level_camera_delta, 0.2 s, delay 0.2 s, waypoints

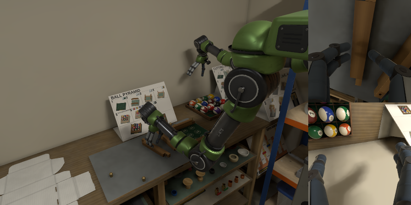R 276 452 1401, -35 94 -1, -77 -30 -56, 126, tips 0 -75 146, 12 74 147, -12 74 147. L -51 686 915, -15 99 -3, 69 13 71, 33, tips 0 25 145, 12 -25 146, -12 -24 146. Base. Camera 741, -3 43 90, 100 8 0

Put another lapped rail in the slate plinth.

R501500500500501500500 L506517505489500499499t500500501i500501501m500500501 B500500500
